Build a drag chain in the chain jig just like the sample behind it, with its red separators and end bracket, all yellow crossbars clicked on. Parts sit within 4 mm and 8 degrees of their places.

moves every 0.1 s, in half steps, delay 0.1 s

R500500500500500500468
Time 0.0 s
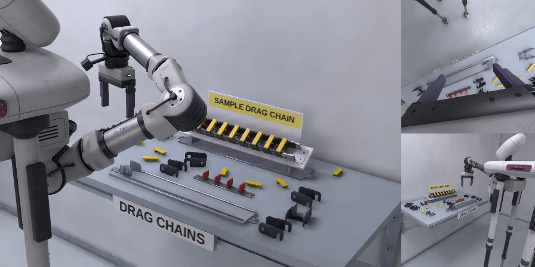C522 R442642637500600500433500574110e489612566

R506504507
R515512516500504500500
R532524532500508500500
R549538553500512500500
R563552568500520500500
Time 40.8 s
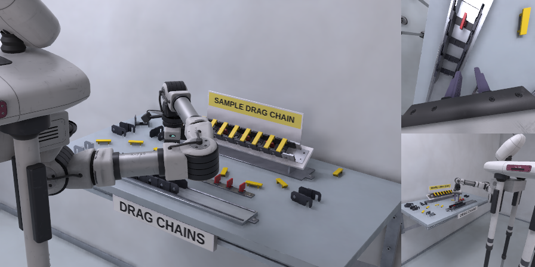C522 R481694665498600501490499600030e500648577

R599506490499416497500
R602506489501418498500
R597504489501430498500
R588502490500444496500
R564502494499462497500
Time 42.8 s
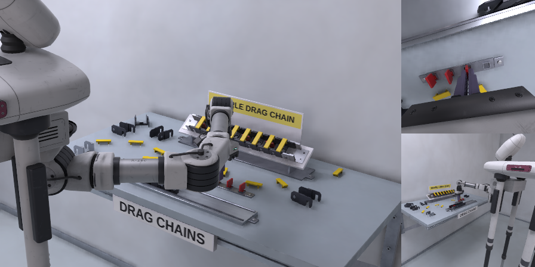C522 R515704663500600500420500559004e501655574

hold
R500498500
R500486500
R497470501500504500500
R482450496500524500500e499480497
R466436493500550500500e498460490
R443448490500570500500e496446480
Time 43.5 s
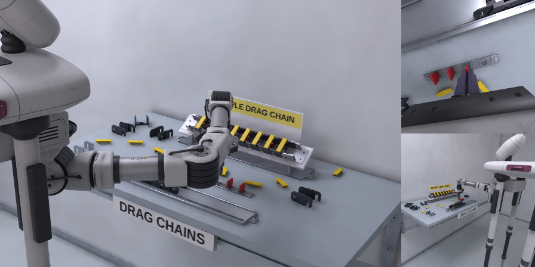C522 R514698663500600500424500565004e501652574

R425470486500582500500e496456480
R420492483499586502500e497478479
R422498484501588503500
R421502486501588503500
R419500485502588501500
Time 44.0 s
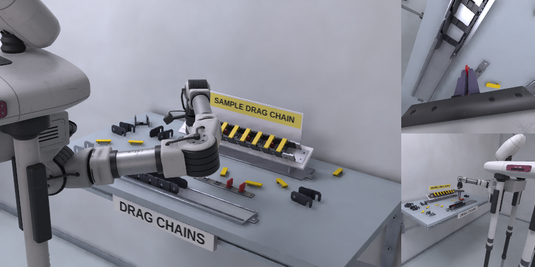C522 R495690659501600500489500599004e500642569

R417502484500582500500
R417502484499572502500
R435500488499550502500
R459500493501528503500
R482500496501512503500
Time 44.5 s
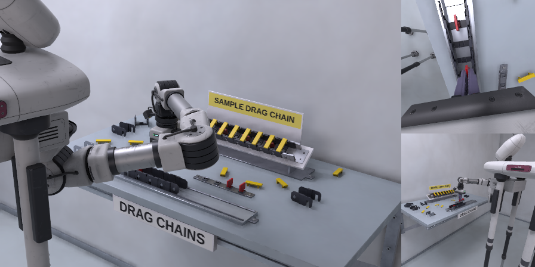C522 R474690655501600500554500584004e499637568

R495500498500504500500
hold
hold
R502510501
R502522501
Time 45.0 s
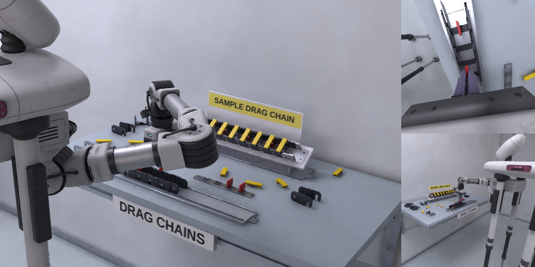C522 R472690654500600500558500581004e498636568

R502536501
R501540503
R499536502
R500528500
R500520500
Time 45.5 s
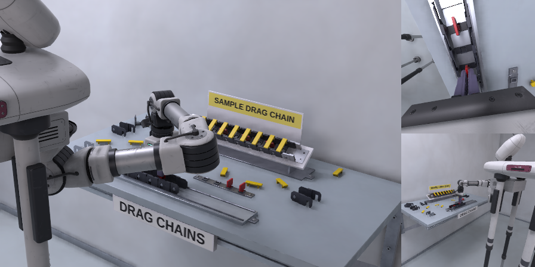C522 R472699655500600500558500581004e499640568

R500514500
hold
hold
R500504500499500502510
hold
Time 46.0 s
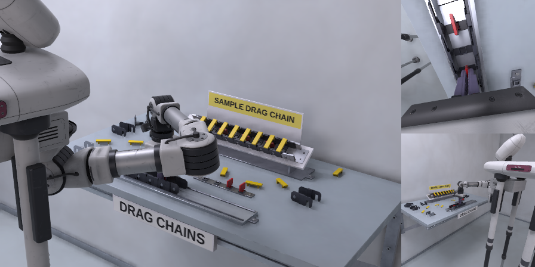C522 R472702655500600500558500581004e499641568

hold
hold
hold
hold
R498498499
R500486500
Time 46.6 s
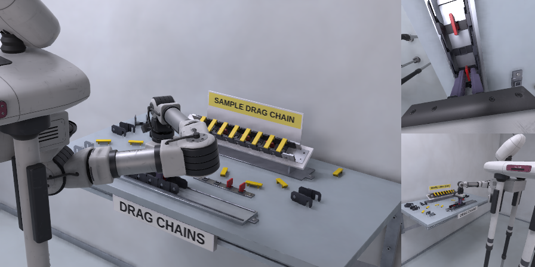C522 R472702655500600500558500581014e500642568

R499472502
R488460517501498498500
R474458539500492500524
R456470568500486500500
R440486594500482500500
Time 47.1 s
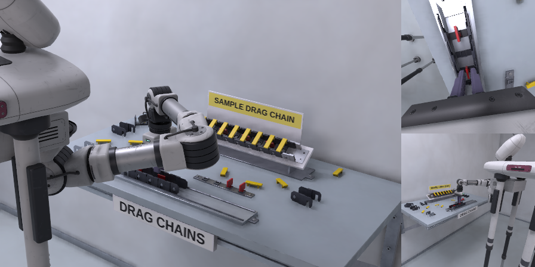C522 R469695659500600500556500583014e499638573

R431496605500476500500
R430498606500472500500
R430498606500472500500
R430500606502470501500
R430500606503470499500
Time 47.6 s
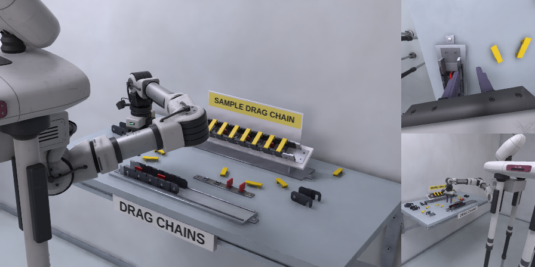C522 R451693685500600499536501593038e492637605

R430500606503470499500
R430500606502468501500
R430500606502470501500
R430502606501472498500
R431502605501474498500
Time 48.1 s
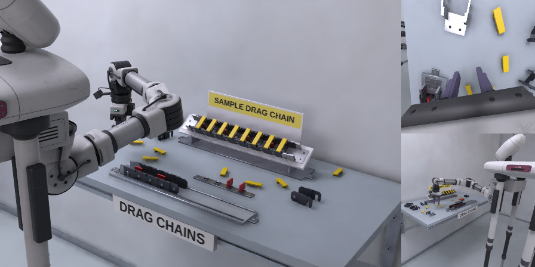C522 R432692714499600499509501600038e474639634

R436508596502480501500
R448514582502484501500
R468520556503490499500
R484522530
R497516512503498499500
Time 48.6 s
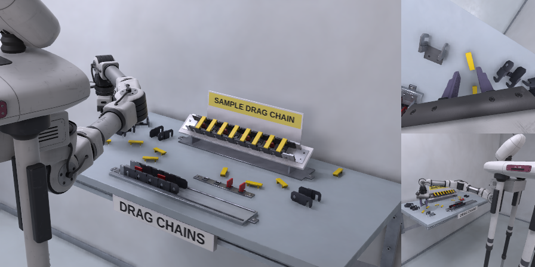C522 R416695737500600499491501600038e449642653

hold
hold
hold
R499508497
R497518497
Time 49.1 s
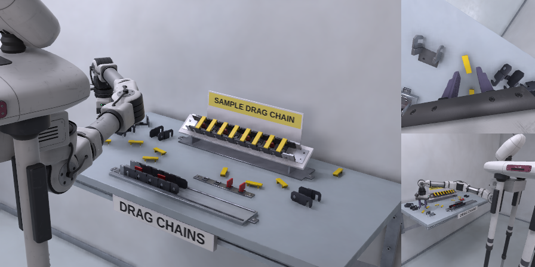C522 R415697738500600500490500600038e447643653

R497532497
R498542499
R500538500
R500526500500500500469
R500512500
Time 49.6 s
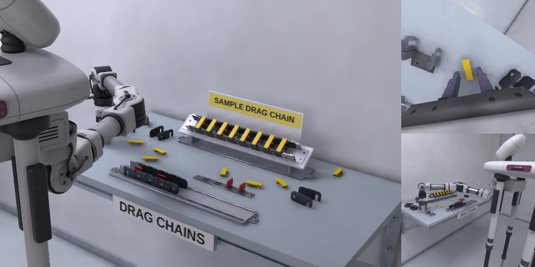C522 R415705737500600500490500600038e449647653

hold
hold
hold
hold
R500498500
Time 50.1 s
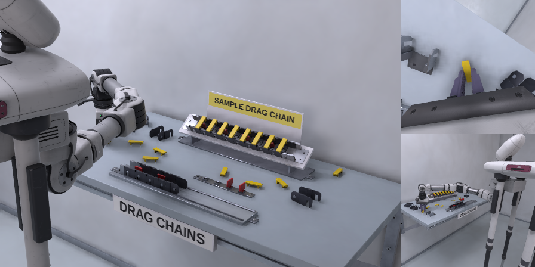C522 R415707737500600500490500600015e449648653

R500488500
R501472498500498500500
R505450489500494500500
R513432477500488500500
R528438449499480502500
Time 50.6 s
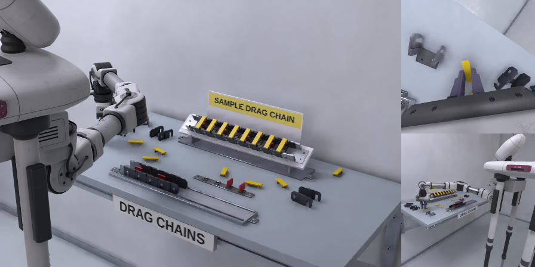C522 R415699736500600500487500599015e450645653

R543458421499472502500
R553480403500466500500
R556494396498462499500
R558500392497460501500
R560502393497458501500e583510410
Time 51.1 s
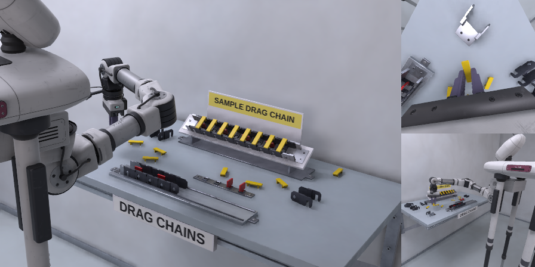C522 R428691713500600501459499591015e471639636

R560502393498458499500
R558502392498460499500
R558502392498462499500
R557502394497464501500
R552502405497472501500
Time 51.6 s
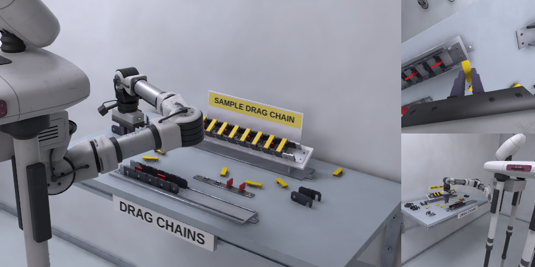C522 R444691684500600501428499570015e491640610

R544500419497480501500
R530500443498486499500
R518502464498492499500
R509502484
hold
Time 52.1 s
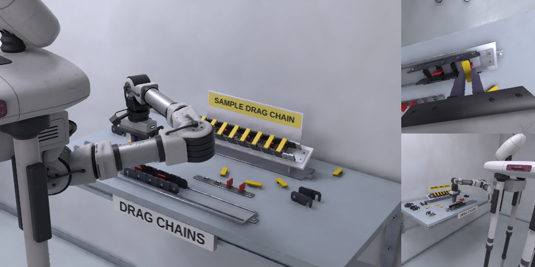C522 R453691668500600500419500559015e498642590

hold
hold
R499512502500498500500
R498524504
R499528502
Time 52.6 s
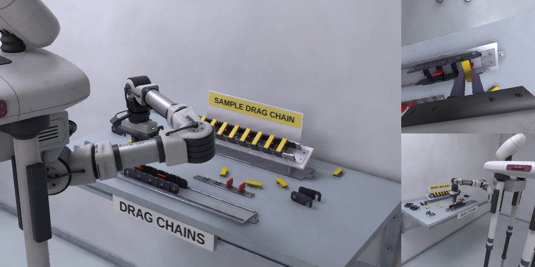C522 R453693668500600500419500558015e498643590

R499528502
R500524500
R500516500
R502512501
R502516501
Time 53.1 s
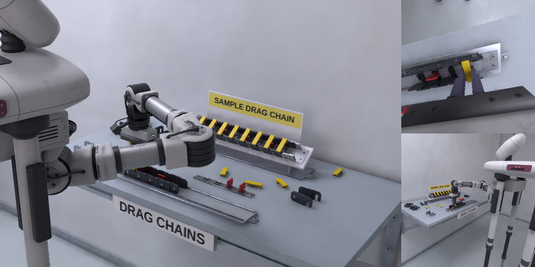C522 R453698669500600500418500558015e498646590

hold
hold
R500508500
R500502500500500500513
R500500500
hold
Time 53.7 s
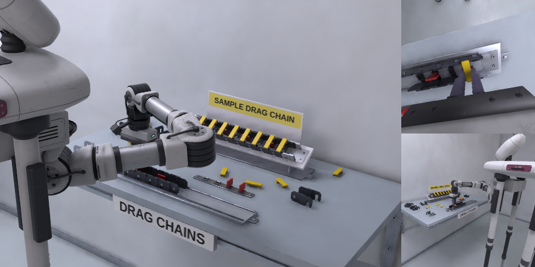C522 R453698669500600500418500558015e498646590

hold
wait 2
R500498500
R500488500
R499476506500504500510
R497468531500512500500
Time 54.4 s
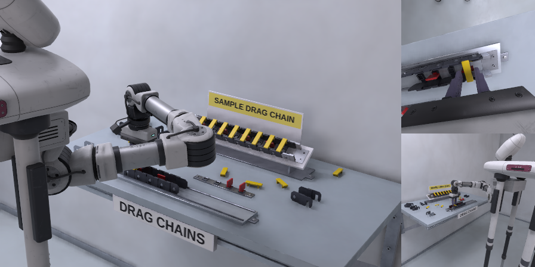C522 R453697669500600500418500558028e498645590

R492466562500520500500
R489478592500532500500
R487490611500544500500
R486498619500552500500
R487500621502556501500
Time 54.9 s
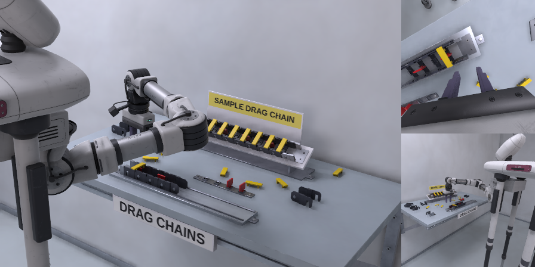C522 R451691687500600500435500576038e492640607

R487500621503560499500
R486500623503560499500
R486500623503556499500
R486506619503552499500
R488518604503542499500
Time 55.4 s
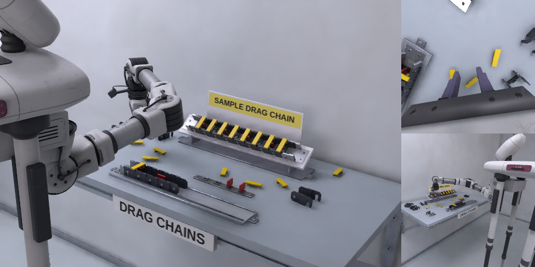C522 R446691720500600499483501598038e474639634

R491530584501530498500
R497532551501520498500
R499530522503510499500
R502518505503504499500
R502506501
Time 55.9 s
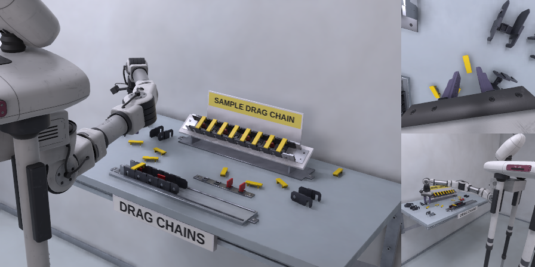C522 R444697738500600500508500600038e457644649

hold
hold
R498510499
R497520497
R497534497
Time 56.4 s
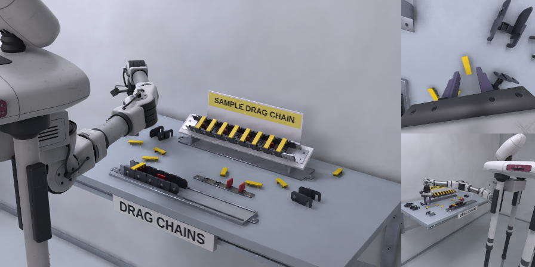C522 R444699738500600500509500600038e457644649

R498542499
R500536500
R500524500500500500469
R500514500
hold
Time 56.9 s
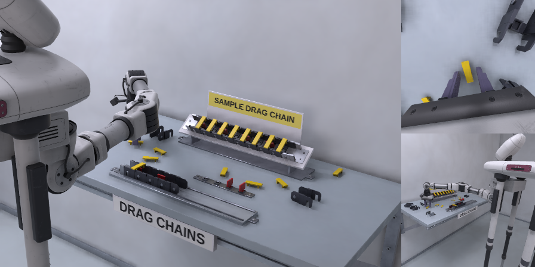C522 R443708738500600500509500600038e458649648

R500500500
hold
hold
R500496500
R500484500
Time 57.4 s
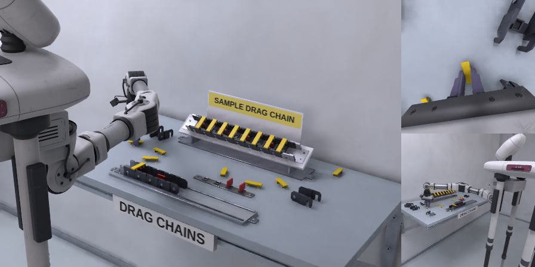C522 R443708738500600500509500600015e458649648

R500468496500498500500
R504442482500490500500
R509428460500480500500
R519440425499466502500
R527466392499456502500
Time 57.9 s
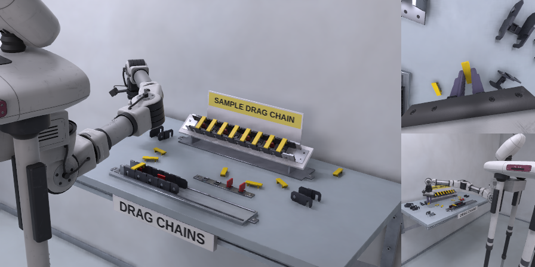C522 R445695732501600501498499600015e463643645

R531488374497450501500e600498396
R532498367497446501500e590502389
R532502367497442501500e577504388
R532502367497442501500e566504383
R530502366497444501500e556508381
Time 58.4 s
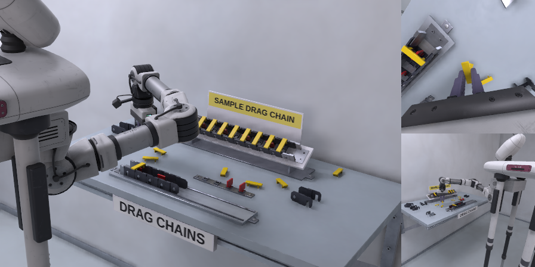C522 R454692698500600501451499587015e487640617

R531502369498448499500e546510378
R529502379498458499500e535510384
R525502393497466501500e524514399
R518500422497478501500
R511500452497488501500
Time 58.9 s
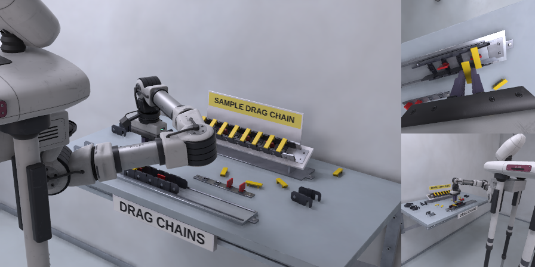C522 R461692666500600501421499561015e499643586

R505502478
hold
hold
R500500500
R500502500
R500512500
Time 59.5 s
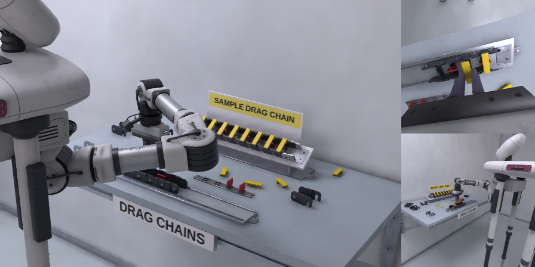C522 R462692662500600500419500558015e500644580

R497524501
R499528502
R500526500
R500522500
R500518500
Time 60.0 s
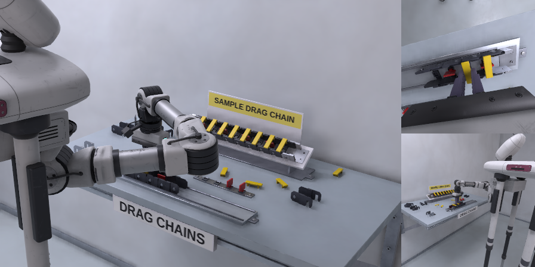C522 R462698662500600500419500558015e500646580

R500512500
R500514500
hold
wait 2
R502506501
R500502500500500500513
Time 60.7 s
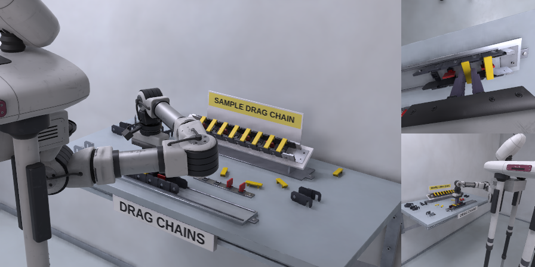C522 R462699662500600500419500558015e500647580

R500500500
hold
hold
hold
hold
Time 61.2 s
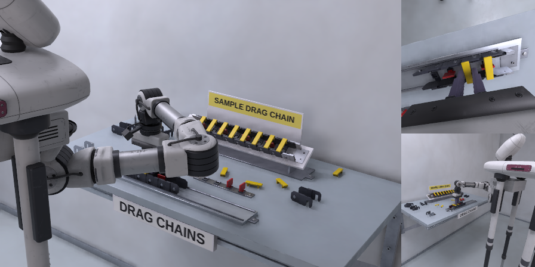C522 R462699662500600500419500558026e500647579

R500498500
R502488501
R501476507500506500510
R497468531500520500500
R495468559500536500500
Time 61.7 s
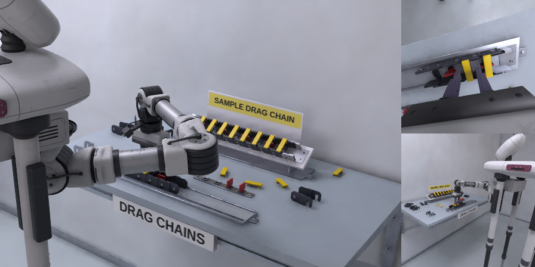C522 R462696663500600500420500560038e500646580

R496478586500558500500
R495490603500574500500
R492498609500580500500
R493502607500580500500
R495510599503570499500
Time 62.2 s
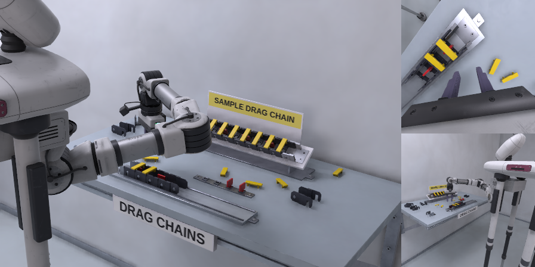C522 R461692685500600499463501593038e494640602

R495520583503554499500
R498526554503534499500
R500524524501518498500
R501514507
R501506503502502501500
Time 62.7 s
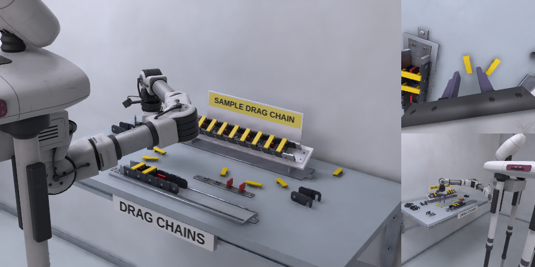C522 R459696704500600499506501600038e487641617

hold
hold
R499508497
R500520496
R500534496
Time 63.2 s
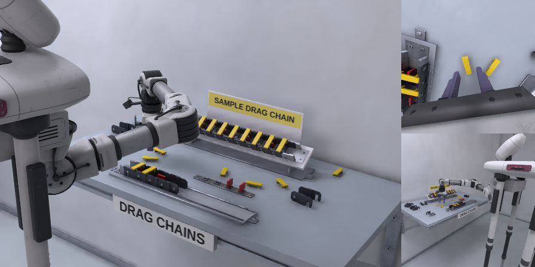C522 R459698704500600500507500600038e487641617

R499540497
R500536500
R500526500500500500469
R500512500
hold
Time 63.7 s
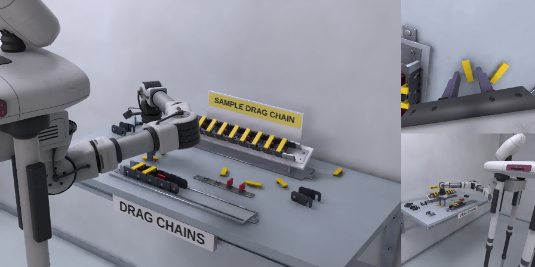C522 R459707703500600500507500600038e488646617

hold
hold
hold
R500498500
R500484500
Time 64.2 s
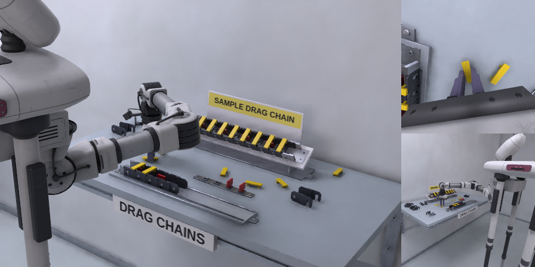C522 R459707703500600500507500600015e488646617

R501466498500496500500
R504442482500482500500
R509430460500466500500
R520442421498444499500
R526468389498428499500
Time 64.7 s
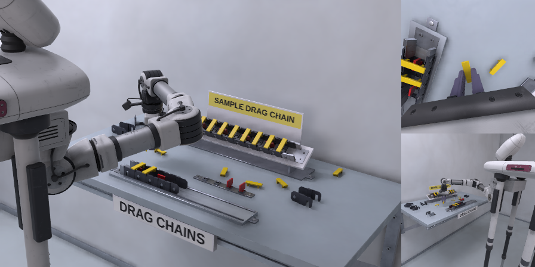C522 R461694697500600501488499599015e490640612

R531488374498420499500e542510378
R531498369497418501500e535520375
R529502377497428501500e524524384
R525502393497442501500
R519502421497462501500
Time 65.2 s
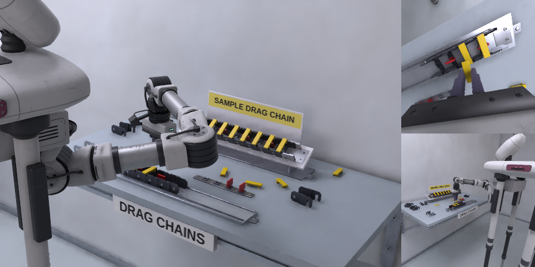C522 R469691664500600501427500569015e499642582

R512502450498480499500
R505502478
hold
hold
R500512500
